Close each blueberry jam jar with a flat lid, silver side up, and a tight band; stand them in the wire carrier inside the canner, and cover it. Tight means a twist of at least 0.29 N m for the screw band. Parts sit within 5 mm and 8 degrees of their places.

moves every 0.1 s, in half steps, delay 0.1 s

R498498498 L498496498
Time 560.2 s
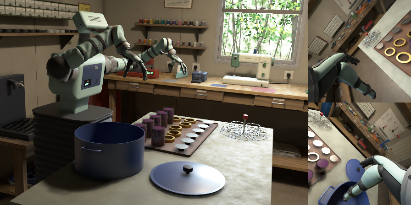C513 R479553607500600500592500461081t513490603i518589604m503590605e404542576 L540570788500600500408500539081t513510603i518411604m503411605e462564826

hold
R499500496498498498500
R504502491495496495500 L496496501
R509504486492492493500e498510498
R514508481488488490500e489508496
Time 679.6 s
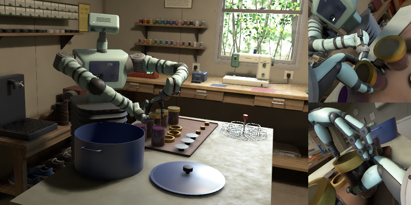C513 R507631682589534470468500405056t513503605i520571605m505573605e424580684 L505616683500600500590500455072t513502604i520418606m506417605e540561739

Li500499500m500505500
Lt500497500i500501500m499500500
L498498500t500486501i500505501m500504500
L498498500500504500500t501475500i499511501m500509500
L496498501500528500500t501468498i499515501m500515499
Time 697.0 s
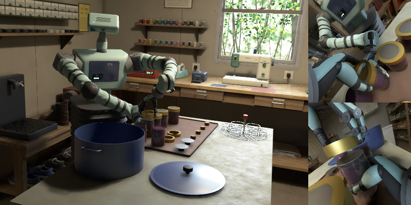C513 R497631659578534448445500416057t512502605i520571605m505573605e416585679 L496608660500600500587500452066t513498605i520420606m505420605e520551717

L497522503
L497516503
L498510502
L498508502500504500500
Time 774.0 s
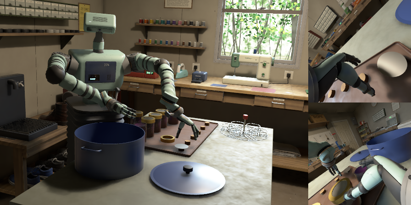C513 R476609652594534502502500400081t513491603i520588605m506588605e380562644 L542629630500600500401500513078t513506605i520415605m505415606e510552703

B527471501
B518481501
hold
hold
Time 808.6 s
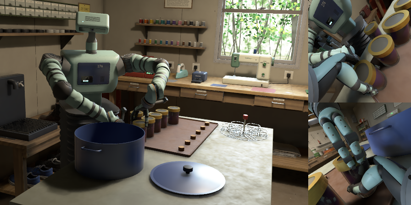C513 R488631639594534502502500400056t513505604i520573605m506575605e391578638 L486616639500600500571500430066t512499604i520421605m505421605e507550689

L497500503500606498500
L497498503500608498500
L497498503500608498500
L499498504500608498500
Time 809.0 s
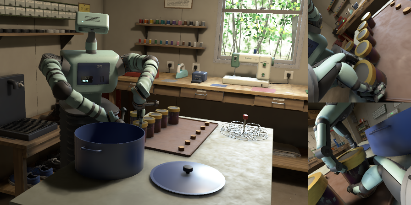C513 R488631639594534502502500400056t513505604i520573605m506575605e391578638 L486616639499600500500500400066t512499604i520421605m505421605e493546682

L501498504500608498500
L500498502500606500500
L500498502500606500500
L500498502500604498500
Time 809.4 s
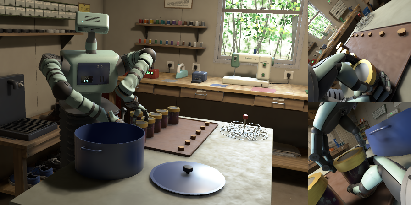C513 R488631639594534502502500400056t513505604i520573605m506575605e391578638 L486616639500600500426500433066t512499604i520421605m505421605e491536683

L500498502500604500500
L500498502500606500500e539470530
L500498502500604500500
Rt502529496m499486497 L500498502500604500500
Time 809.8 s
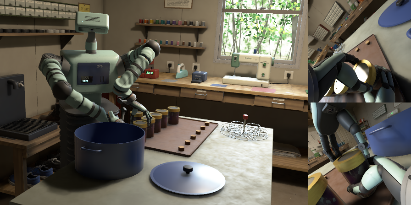C513 R488631639594534502503500400056t513505604i520573605m506575605e391578638 L486616639500600500400500510066t512499604i520421605m505421605e497527689

L500498502498606500500
L500498500498604502500
L500498500500604502500
L500498502500602502500
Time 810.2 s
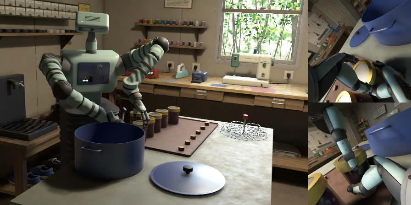C513 R488631639594534502502500400056t513505604i520573605m505575605e391578638 L486616639500600500439500580066t512499604i520421605m505421605e509522699

L500498502500588502500e551516546
L500498500498566502500
L500498500498536502500
hold
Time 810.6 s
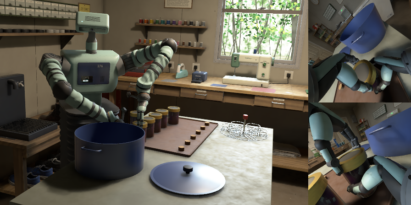C513 R488631639594534502502500400056t513505604i520573605m505575605e391578638 L486616639500600500502500600066t513499605i520420605m505421605e519524709

Lt498470497
L498498500500500500500
L498498500500502500500e502506498
L498498500500514500500e507510503
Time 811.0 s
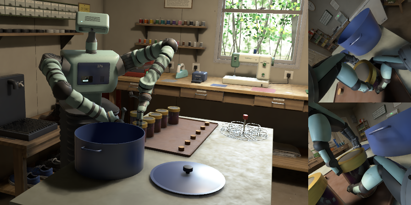C513 R488631639594534502502500400056t513505604i520573605m505575605e391578638 L486616639500600500507500600066t514499605i519420605m505421605e520524709

L498498500500528500500
L497498503500532500500t496470497e493494495
L497498503500530500500
L496498501500520500500t493470497
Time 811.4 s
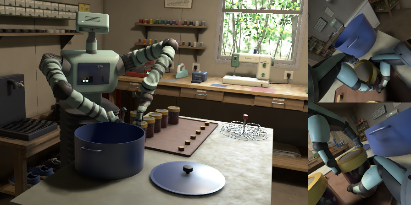C513 R488631639594534502502500400055t514506604i520572605m505574604e391579638 L486616639500600500522500597066t516499605i519420605m504421605e520524710

hold
L497498503t491470496i501517500
hold
Lt490470496m502513499
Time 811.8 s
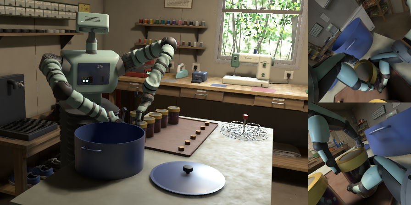C513 R488631639594534501501500400054t514506604i520572605m505574604e391579638 L486616639499600500529500596065t517499605i519420605m504421605e518522709

hold
Rt499528495 L495498503t488470496m503513499
L493500506
hold
L495498503
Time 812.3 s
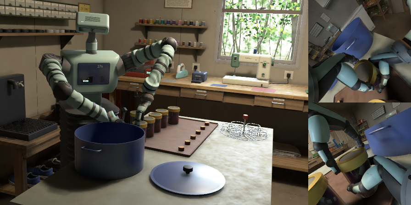C513 R488631639594534501501500400054t514506604i520572605m505574604e391579638 L486616639500600500529500596065t515499605i519420605m505421605e519523709

hold
Lt489470496i501516501
Rt499514499i500493500m500493500 Lt494485500i501508501m501507500
Rt499500500i500499500m500499500 Lt501500500i499500500m500501500
Rt500499500i500501500m500501500 Lt500501500i500499500m500499500
Rt500499500i500501500m500502500 Lt500501500i500498500m500498500
Rt500499500i500502500m500502500 Lt499501500i500498500m500498500
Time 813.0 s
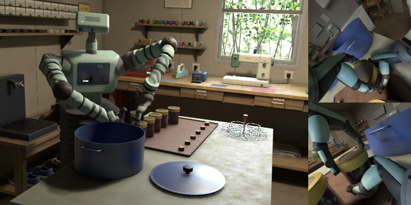C513 R488631639594534501501500400057t514504604i520573605m505575604e391579638 L486616639499600500530500595069t516501604i519419605m505420605e519523709

Rt500498500i500503500m500503500 Lt499502500i500498500m500497500
Rt500492500i500508500m500508500 Lt499508499i500496500m500491500
Rt499487499i500513500m500513501 Lt498508499i500497500
Rt499488499i500510500 Li500497500m501496500
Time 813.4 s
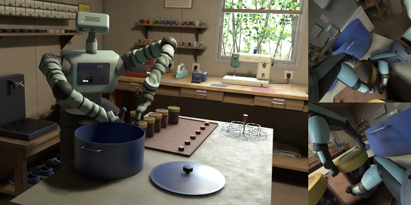C513 R488631639594534502502500400065t514501604i520578605m505579604e391578638 L486616639499600500531500595076t515504604i520416605m505416606e518522709

Rt499494499m500505500 Lt499502500i500498500
Ri500501500
hold
R488498503 L498486502
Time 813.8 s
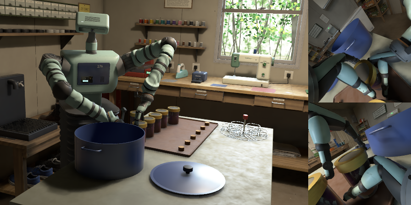C513 R488631639594534502503500400081t513490603i520589604m505588605e391578638 L486616639499600500531500595081t513510603i520413605m506411606e518522709

R467498501i500499500 L498464502e489472506
R447496501 L513444505500494498500t500493501i500505500m500505499e493460522
R431496501 L540434514500484498500t500488501i500510500m500510500e510466545
R433480500 L568446522500472500500t500488501i500510500m500511500e537494564
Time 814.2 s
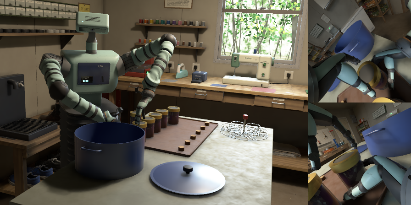C513 R482631639594534502503500400081t513490603i520586605m505588605e386578635 L488610640500600500529500596081t513509604i520415606m506413605e517517712

R451448501 L596472526500462500500t500491500m500512500e557528573
R473422500 L615492528500456500500t500494499i501507499m500512500e556544570
R492406500 L619500529500454500500t499497498i501503500m500505500e540534559
R498406500 L617500530502454500500i500504500m500505500e530530551
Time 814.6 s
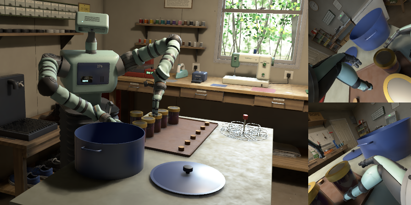C513 R470621639594534502502500400081t513490603i520584606m505588605e376571630 L508603645499600499502501600057t513495605i520426606m506427605e528520729

R498422502 L615500530502454498500t500496500i500504500e522524544
R498448502 L615502528500454498500t500499500i499500500m500501500
R498476500 L614502526500454498500t500491500i500503500m500504499
L615500528500454498500t500498500m500501500e512524518
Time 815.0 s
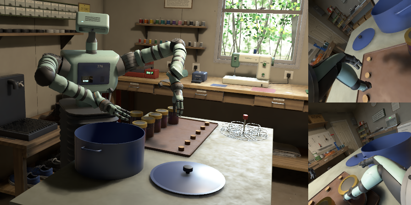C513 R471605639594534502502500400081t513490603i520584606m505588605e374560628 L534604651499600500467500594049t513492604i520430606m506431605e533525739

L615500528500454498500t500494500i500504500m500504500
L615502528500454498500t500501500i500501500m500499501
L615500528500454498500
L615500528502456498500i500499500m500498500
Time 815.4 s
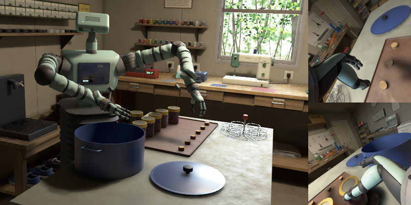C513 R471605639594534502503500400081t513490603i520584606m505588605e374559628 L561605658499600500436499577042t513488605i520433606m506434605e535530743

L614500526502454498500
L614500526499454496500
L610500525499456496500
L595500522499462496500
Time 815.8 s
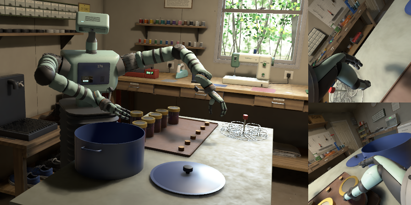C513 R471605639594534502503500400081t513490603i520585606m505588605e374559628 L587606665499600500414499550045t513489605i520432606m506432605e536534739

L573498517499470496500
L545496509499482496500
L515496503
L500496500502498498500
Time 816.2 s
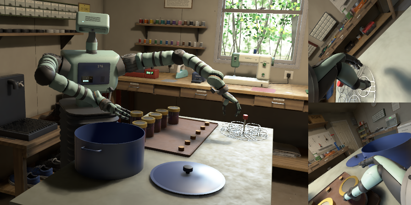C513 R471605639594534502503500400081t513490603i520585606m505588605e373560628 L604606669499600500404499530045t513489605i520432606m506432605e536540731

hold
hold
hold
hold
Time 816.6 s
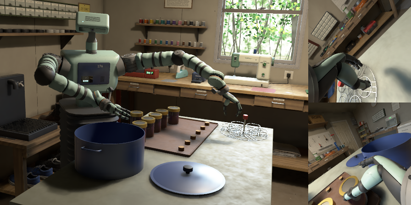C513 R471605639594534502503500400081t513490603i520585606m505588605e373560628 L604606669500600500404500529045t513489605i520432606m506432605e535541730

L496494501
L498492498
hold
hold
hold
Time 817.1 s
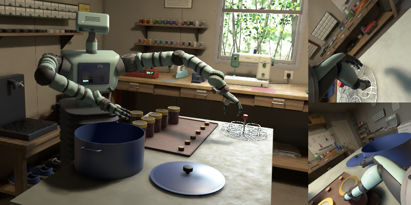C513 R471605639594534502503500400081t513490603i520585606m505588605e373560628 L605606668500600500404500529045t513489605i520432606m506432605e535541730

B499501500
B494505500
B488511500
B481518500
B475523500
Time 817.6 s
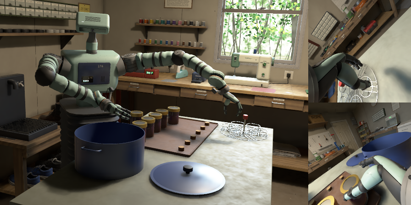C513 R471605641594534503503500400081t513490603i520586605m505588605e375560631 L605606670500600501404500529045t513489605i520432606m506432605e536541734

B470528500
B465533500
B460537500
B456540500
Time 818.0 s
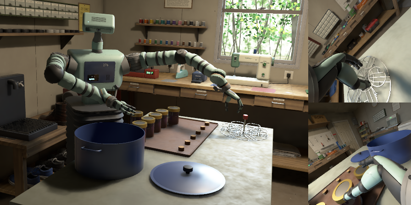C513 R477605659594534502503500400081t513490603i520586605m505588605e380560649 L611606689500600500404500529045t513489605i520432606m506432605e542541751

B453543501
B452545501
B451546500
B450546500
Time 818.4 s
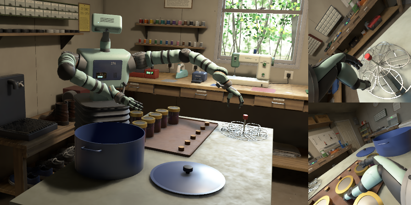C513 R486605686594534502503500400081t513490603i520586605m505588605e389560675 L620606716500600500404500529045t513489605i520432606m506432605e550541778

B450545500
B452544500
B454543500
B457540500
